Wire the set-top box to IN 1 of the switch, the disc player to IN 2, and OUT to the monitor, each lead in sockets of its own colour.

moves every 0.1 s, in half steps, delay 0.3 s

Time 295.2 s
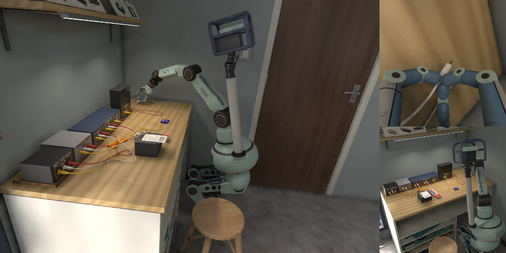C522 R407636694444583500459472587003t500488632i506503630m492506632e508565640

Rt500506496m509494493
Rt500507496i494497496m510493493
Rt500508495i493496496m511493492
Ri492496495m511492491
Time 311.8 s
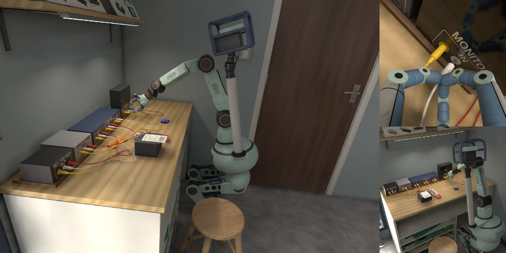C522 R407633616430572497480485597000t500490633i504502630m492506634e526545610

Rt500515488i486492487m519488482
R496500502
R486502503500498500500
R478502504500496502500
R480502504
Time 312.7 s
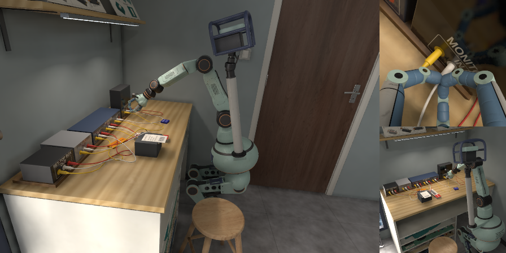C522 R405633616430571495478486597000t500490633i504502630m492506634e524546610

Rt500513490i488493489m517489484
Rt500514489i486492488m518488483
Rm519488482
hold
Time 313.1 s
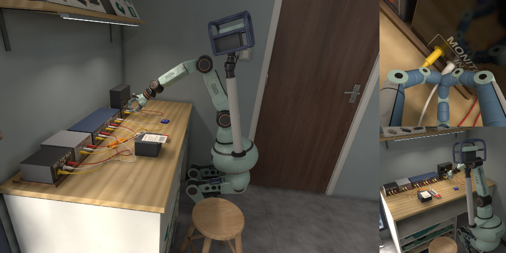C522 R405633616430571495479485597000t500490633i504502630m492506634e524546610

Rt500509492i492495492m513491487
R502500500t500499497i503502499m501498495
Rt500492499i511507502m493503498
R502498500t500491500i512507503m492504499
R504490500t500490501m491504501
R508482503t500493501m496502501
R519476508502498498500t500497500
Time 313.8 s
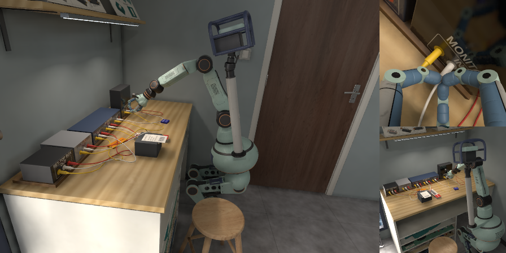C522 R405633617430571495479485597013t500485632i512507631m488507632e524546610

R533474511505494494500t500501500
R559476513507490493500t500502500
R579482517509486489500
R583482517511486489500t500501500
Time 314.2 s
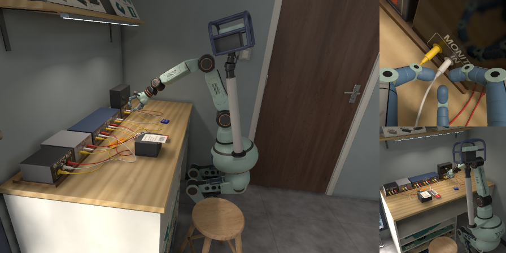C522 R409628618431572495476484596023t500479632i516509633m483509632e529544610

R573486517511488489500
R543494508507492493500
R514498503
hold
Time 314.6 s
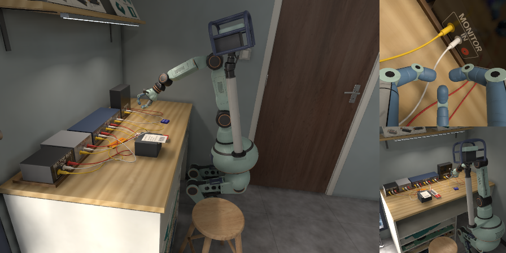C522 R426625621437577494466479592022t500481632i516509633m483509632e543539608

hold
R519504510502488496500t500505500i495497500m504498500
R536508519503474494500
R544508524505468492500m504498500
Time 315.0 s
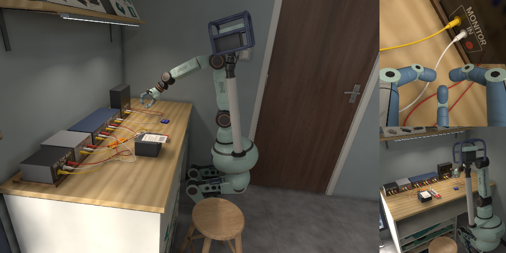C522 R428624622438578494464479591022t500481632i516509633m483509632e544539608

R546508524507466493500t500504500i495497500m504497500
R550508525507466493500t500504500i495497500m504497500
R550508527507466493500t500504500i495497500m504497500
R548512526507464493500t500504500i495497499m505498500
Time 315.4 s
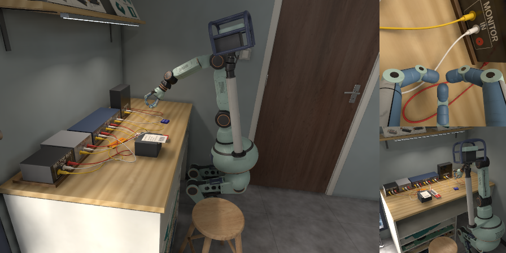C522 R437626626444581484444478580011t500486632i511506633m488507633e546538607

R544516524507464493500t500504500i495497499m505498500
R542522522509464495500t500505500m505498500
R538530520509466495500t500505500m504498499
R533532515509470495500t500503498i495497497m504498497
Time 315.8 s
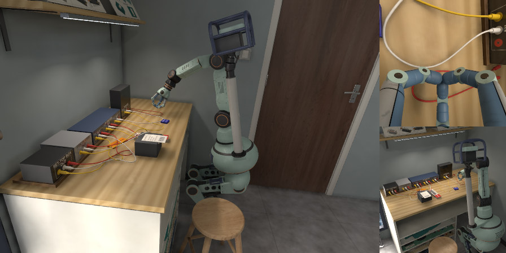C522 R450629632455585473422477558000t500491633i506503634m493504634e545538607

R525528512506476497500t500503497i494497496m505497496
R513516507504486498500
hold
hold
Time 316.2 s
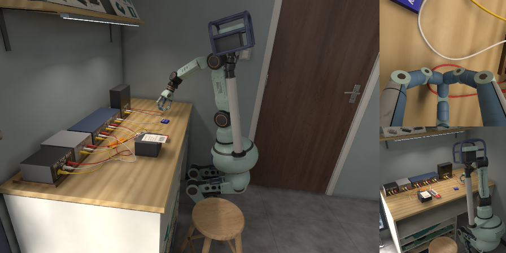C522 R456635635462587470412476541000t500492633i506503634m493504634e542539609

Rt500503498
R500502500500498500500
R496516496500490498500
R493530491500482498500
R493532491500478500500
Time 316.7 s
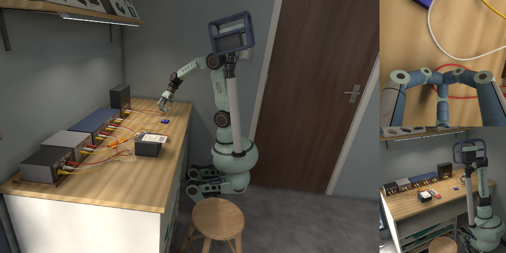C522 R456636635463588469411476538000t500492633i506503634m493504634e541539609

R497528494500480500500i495498496
R498520498502488500500
R500512500
R510506501t500506496i490495493m510494493
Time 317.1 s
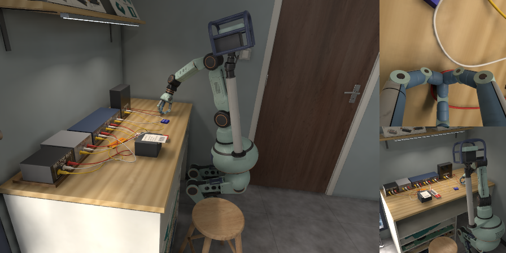C522 R455642634468588465406477526000t500492633i506503634m493504634e536541613

R520504500t500514489i480489481m519489482
R530504499t500520482i473484468m527484469
R538504497t500521481i472483467m528483468
R544502498
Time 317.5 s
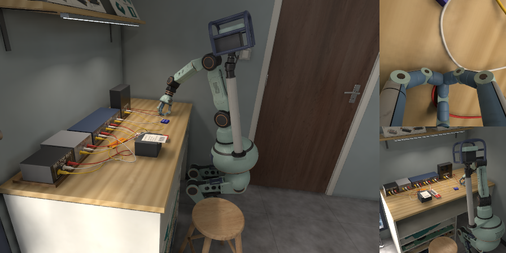C522 R456643634469588465406476522000t500493632i505504634m494504633e536541613

R548502498498500498500
R548504498
R548504498
R550502498
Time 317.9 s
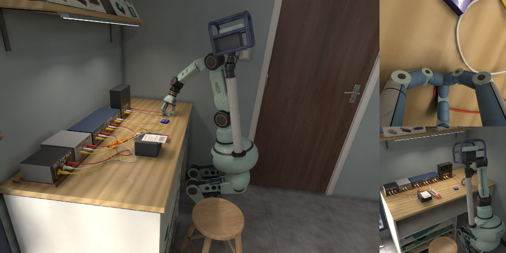C522 R465643633469588465406476522000t500494632i504503633m494505633e541539610

R550502498
R546502498
R540502498
R532502499
